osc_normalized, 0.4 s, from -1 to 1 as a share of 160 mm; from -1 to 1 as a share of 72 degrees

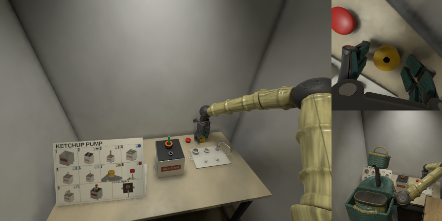R 798 -388 33, 0 0 -100, 40 -92 0, 76. Camera 141 -14 694, 85 -13 -51, -15 -99 0

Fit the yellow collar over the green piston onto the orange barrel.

[-0.003, 0.006, -0.053, 0.000, 0.000, 0.000, -0.35]
